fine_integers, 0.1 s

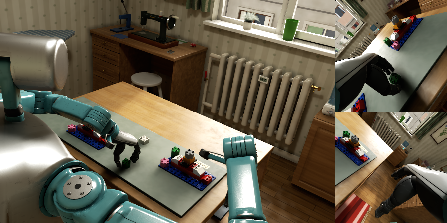R 480 -403 163, 0 0 -100, 100 0 0, 96, tips 15 -12 123, 21 106 124, 4 106 125. L 490 22 34, 0 0 -100, -96 27 0, 44, tips 15 -17 124, 21 -76 126, 4 -76 125. Camera -209 -617 750, 73 50 -47, 61 -79 9
48003,-40310,16285,-22219,-22207,-11,9600,1504,-1201,12308,2122,10563,12425,405,10632,12533,49015,2215,3432,19004,-24956,26,4426,1463,-1683,12391,2146,-7613,12570,360,-7605,12470

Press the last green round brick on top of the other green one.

47997,-40319,16248,-22216,-22206,-8,9600,1500,-1198,12308,2123,10560,12426,403,10630,12534,48940,2148,3158,18989,-24958,25,4461,1472,-1673,12392,2149,-7606,12573,363,-7612,12466
